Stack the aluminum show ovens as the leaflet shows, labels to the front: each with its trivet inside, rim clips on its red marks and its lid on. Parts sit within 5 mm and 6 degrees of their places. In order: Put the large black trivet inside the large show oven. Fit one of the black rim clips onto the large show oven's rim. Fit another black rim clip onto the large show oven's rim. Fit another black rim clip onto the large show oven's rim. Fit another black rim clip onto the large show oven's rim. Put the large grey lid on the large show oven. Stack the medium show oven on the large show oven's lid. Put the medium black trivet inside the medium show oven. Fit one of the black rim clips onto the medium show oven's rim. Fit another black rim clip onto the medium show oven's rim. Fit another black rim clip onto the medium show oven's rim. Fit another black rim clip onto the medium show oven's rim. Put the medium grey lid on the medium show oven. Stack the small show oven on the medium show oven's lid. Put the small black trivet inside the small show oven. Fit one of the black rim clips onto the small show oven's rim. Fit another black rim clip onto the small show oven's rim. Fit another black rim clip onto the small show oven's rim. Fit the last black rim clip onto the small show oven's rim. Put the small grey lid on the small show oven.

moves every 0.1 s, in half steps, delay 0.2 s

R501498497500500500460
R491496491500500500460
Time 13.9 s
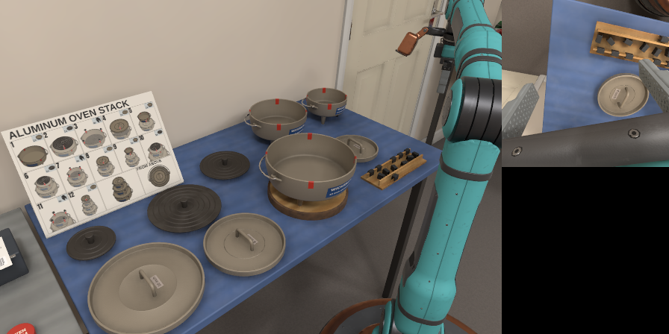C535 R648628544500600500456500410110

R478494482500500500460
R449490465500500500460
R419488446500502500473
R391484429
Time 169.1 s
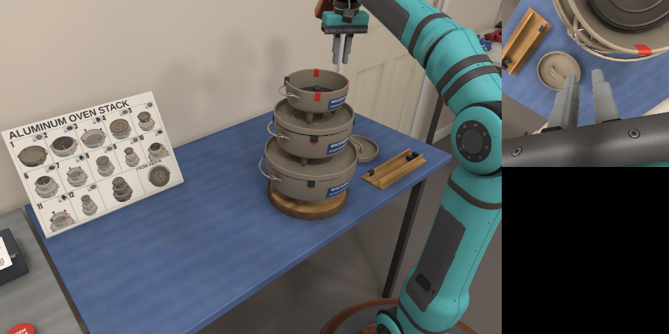C535 R559599515499600499400499492016

R630602545502478499500
R627608539502478499500
R623614537501478497500
R622618533501478497500
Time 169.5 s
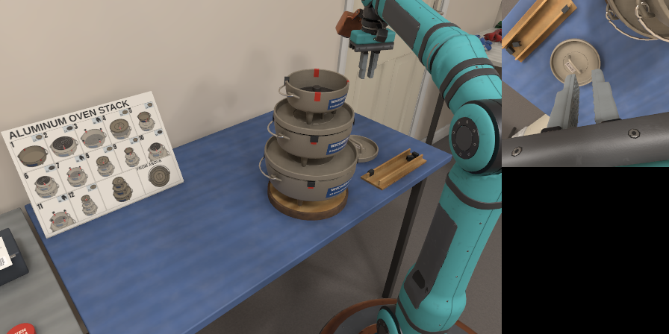C535 R584615526499600499403499478016

R617622529501480497500
R614624526502480499500
R612628522502480499500
R609630521502480499500
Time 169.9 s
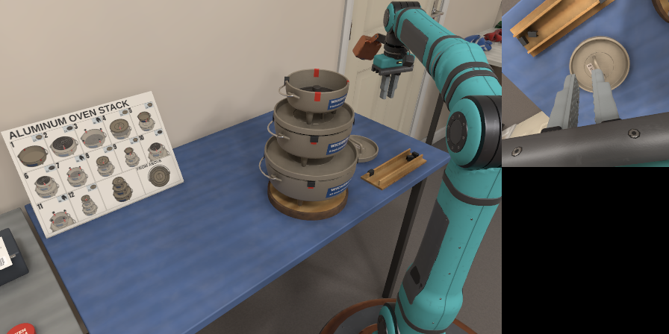C535 R604635533500600499406499466016

R607632518502480499500
R603634518502480499500
R597630514502480499500
R588622510501482497500
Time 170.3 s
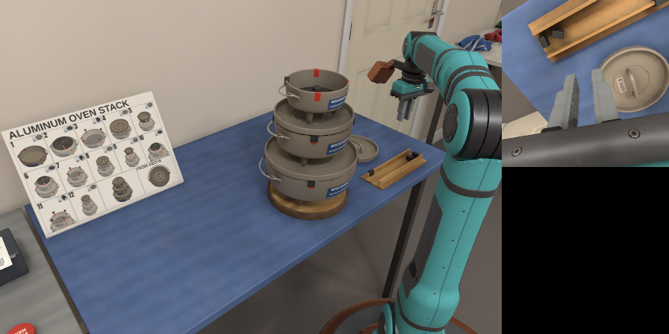C535 R622656537499600500411499455016

R564600506501488497500
R539574503
R516544501
R505518497502498499500
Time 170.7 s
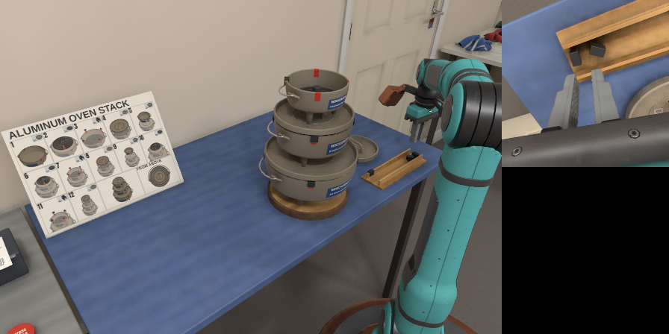C535 R637677540500600500416500446016

hold
R501498497
R502498499500500500500
hold
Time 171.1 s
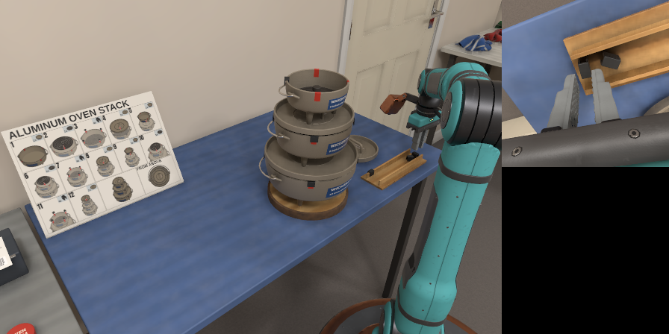C535 R639682540500600500416500445016

R501504497
R501516497
R501528497500498500500
R502530499
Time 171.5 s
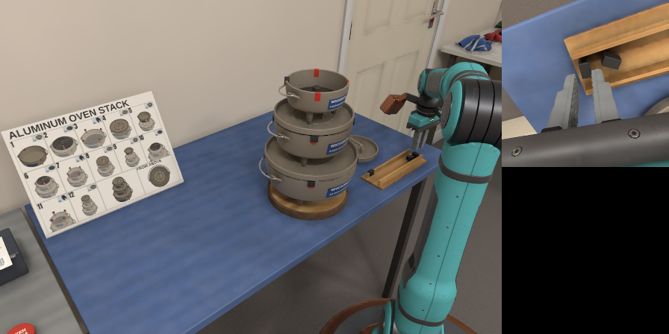C535 R639683540500600500416500445016

R501526497
R501518497500500500500
R501510497
hold
